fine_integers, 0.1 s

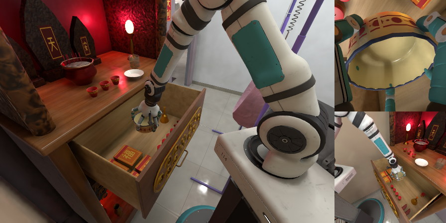R 342 -470 219, 17 -27 -95, 44 -84 32, 122, tips 0 -70 146, 65 -21 146, 41 57 147, -40 55 147, -62 -20 147. Camera 418 170 768, -23 -76 -61, -96 28 2
34157,-46958,21933,27481,6781,1474,12238,0,-7030,14642,6451,-2071,14642,4094,5667,14677,-3953,5453,14654,-6214,-2010,14652

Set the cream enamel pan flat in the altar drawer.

34366,-50177,17418,27516,6280,1437,10759,0,-5809,14655,4625,-1488,14620,3011,4256,14679,-2903,4066,14642,-4604,-1539,14555
